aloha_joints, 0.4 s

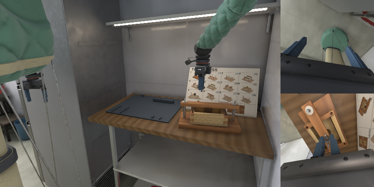R joints 43 87 -72 102 81 -62 -57, 561 -691 1005, 1 0 -100, 96 -29 0, 16. L joints 24 61 -70 139 41 -86 74, 366 228 965, 0 0 -100, 0 -100 0, 110. Torso joints 944. Base. Camera -425 -631 1265, 92 27 -28, 26 -96 -5
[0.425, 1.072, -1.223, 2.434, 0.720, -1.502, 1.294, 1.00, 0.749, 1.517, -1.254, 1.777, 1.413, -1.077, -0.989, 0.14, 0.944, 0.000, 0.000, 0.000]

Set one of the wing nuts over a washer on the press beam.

[0.425, 1.072, -1.223, 2.433, 0.721, -1.502, 1.293, 1.00, 0.742, 1.597, -1.223, 1.666, 1.544, -1.080, -1.194, 0.00, 0.944, 0.000, 0.000, 0.000]
